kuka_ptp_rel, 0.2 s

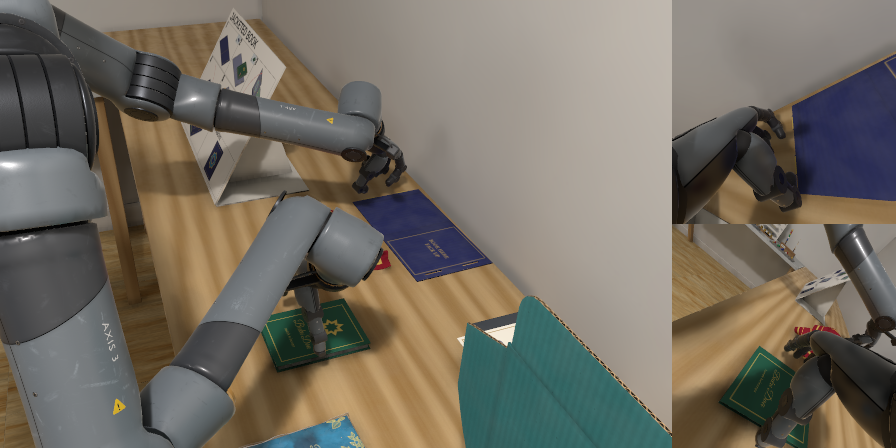R joints -8 28 -25 126 50 -75 -43, 382 -98 824, 0 5 -100, 22 97 5, 96, tips 17 -19 118, 30 112 120, 6 113 121, -19 113 118. L joints 47 17 -47 50 13 -67 54, 707 184 805, -15 18 -97, -96 -28 10, 33, tips 17 -13 110, 27 -81 111, 6 -44 75, -13 -41 67. Torso joints 701. Base. Camera 18 -730 1448, 46 70 -54, 84 -54 1

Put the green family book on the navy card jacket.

R: PTP_REL {A1 0.37, A2 0.25, A3 0.70, A4 1.85, A5 0.45, A6 -1.63, A7 1.39}
R: GRIP(95.8)
L: PTP_REL {A1 -0.10, A2 0.97, A3 0.81, A4 2.78, A5 0.18, A6 -2.19, A7 -0.56}
L: GRIP(32.9)
SET_torso({t1 -13.2})
